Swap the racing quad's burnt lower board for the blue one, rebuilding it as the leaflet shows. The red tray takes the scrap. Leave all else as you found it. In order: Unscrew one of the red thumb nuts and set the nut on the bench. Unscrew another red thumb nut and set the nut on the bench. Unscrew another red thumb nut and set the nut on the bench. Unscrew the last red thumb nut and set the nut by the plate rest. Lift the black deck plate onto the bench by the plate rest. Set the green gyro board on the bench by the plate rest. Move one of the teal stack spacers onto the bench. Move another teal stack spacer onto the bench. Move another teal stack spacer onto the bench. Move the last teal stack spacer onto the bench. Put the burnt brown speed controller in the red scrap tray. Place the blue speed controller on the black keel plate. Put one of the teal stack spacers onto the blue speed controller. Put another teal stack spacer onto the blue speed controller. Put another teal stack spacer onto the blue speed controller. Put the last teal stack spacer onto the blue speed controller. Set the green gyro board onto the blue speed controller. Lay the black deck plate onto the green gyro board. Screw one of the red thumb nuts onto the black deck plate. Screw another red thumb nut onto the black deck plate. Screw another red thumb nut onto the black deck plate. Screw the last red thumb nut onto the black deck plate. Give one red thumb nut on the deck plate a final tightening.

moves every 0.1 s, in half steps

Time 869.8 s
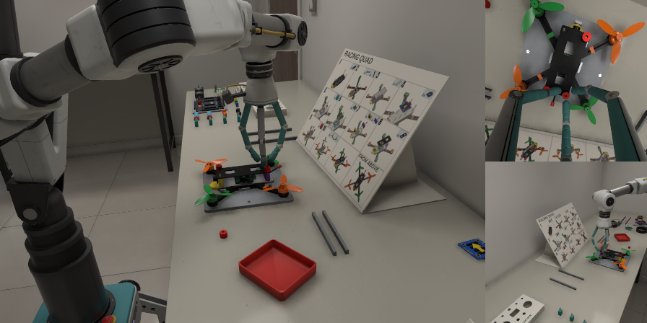C525 R509595448499600501508499600024t500482699i516509699m484509700e472508368

hold
Rt500503500i498498500m502499500
Rt500505500i496497500m504497500
Rt500505500
Rt500505500i496498500m504498500
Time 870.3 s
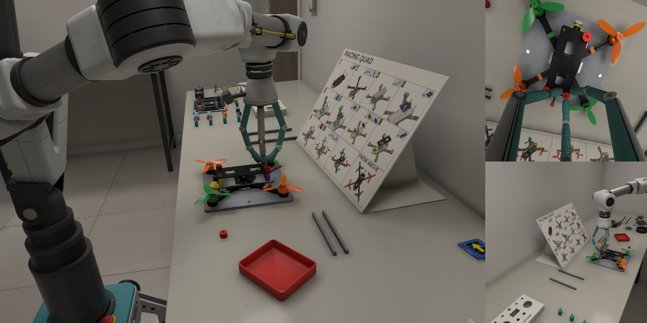C525 R509595448499600501508499600015t500487699i512507699m487507700e472509368

Rt500505500i496498500m505498500
Rt500501500i496498500
Rt500503499i497498499m503498499
Rt500507497i492495496m508495496
Rt500511496i487493494m513492494
Rt500512496i486492494m514492494
R498498502500492500500i487493495
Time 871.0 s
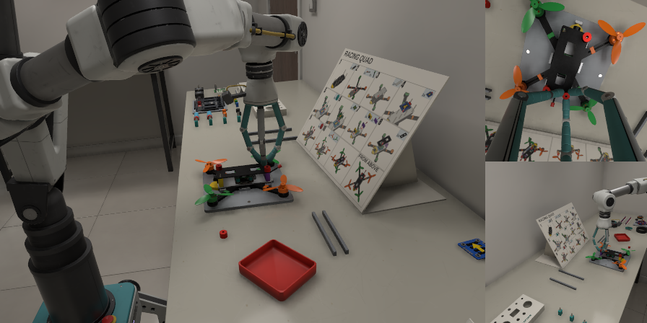C525 R509595448499600501508499600009t500489699i510505699m490506699e472509368

R498496502500450500500
R498496502500404498500
R497496503500368498500e505520495
R497496503500354498500
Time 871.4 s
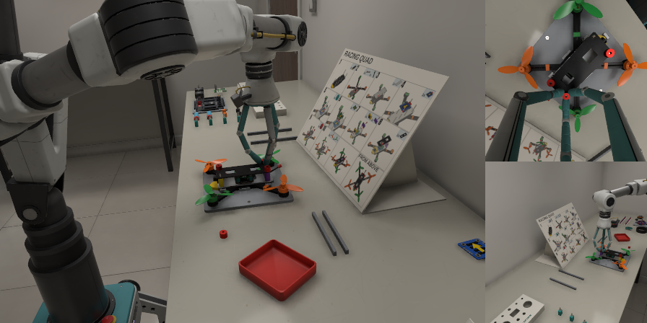C525 R509595448500600501455499589009t500490699i509506699m489505699e472511367

R498496502498350498500
R498498502498350500500
R498496502500350500500
R498498502500348500500e506522499
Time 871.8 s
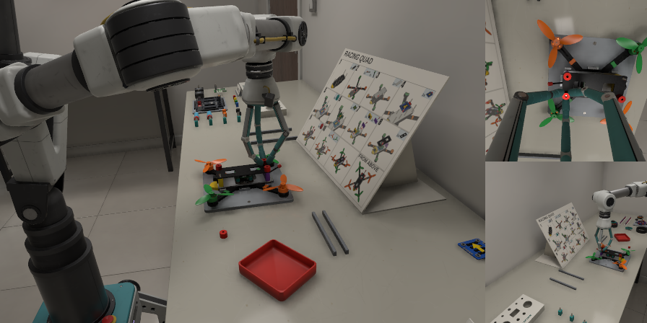C525 R509595448499600500402499522009t500490699i509506699m489505699e473515366

R498496502500348498500
R498496502500348498500
R498498502500348498500
R498498502500348500500e504518499
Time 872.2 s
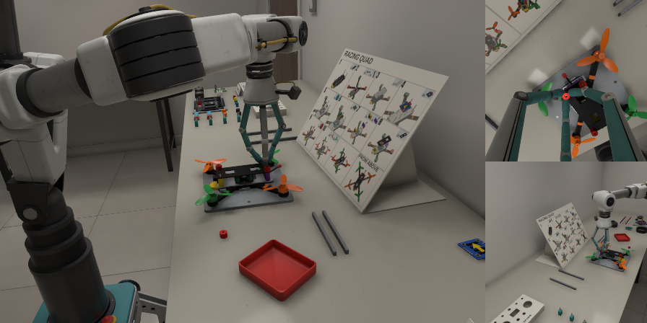C525 R509595448500600501422500437009t500489699i509505699m489505699e474518366

R496498501498350498500
R496496501498350498500
R496496501500348498500
R496496501500348500500
